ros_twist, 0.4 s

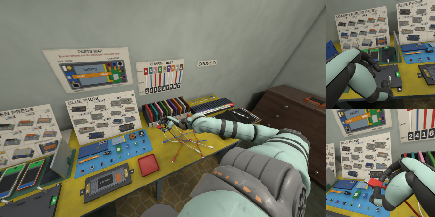R 366 -316 1037, 33 78 -52, 92 -39 0, 6, tips 15 26 90, 15 50 92, 5 38 53. L 374 289 1014, 2 -57 -82, -100 -4 0, 14, tips 14 -21 90, 14 -58 92, 5 -36 62. Base. Head -43 36. Camera 84 -60 1461, 56 -55 -61, -68 -73 4

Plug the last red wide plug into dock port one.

right_twist: {linear: {x: -0.010, y: -0.028, z: 0.232}, angular: {x: 0.13, y: -0.05, z: -0.22}}
right_gripper: {position: 0.000}
right_thumb: {thumb_x: 0.001, thumb_y: 0.003, thumb_z: -0.001}
right_index: {index_x: 0.001, index_y: -0.004, index_z: -0.001}
right_middle: {middle_x: 0.000, middle_y: 0.000, middle_z: 0.000}
left_twist: {linear: {x: 0.000, y: 0.000, z: 0.000}, angular: {x: 0.00, y: 0.00, z: 0.00}}
left_gripper: {position: 0.014}
left_thumb: {thumb_x: 0.000, thumb_y: 0.000, thumb_z: 0.000}
left_index: {index_x: 0.000, index_y: 0.000, index_z: 0.000}
left_middle: {middle_x: 0.000, middle_y: 0.000, middle_z: 0.000}
cmd_vel: {linear: {x: 0.000, y: 0.000}, angular: {z: 0.000}}
head: {pan: 0.00, tilt: 0.00}
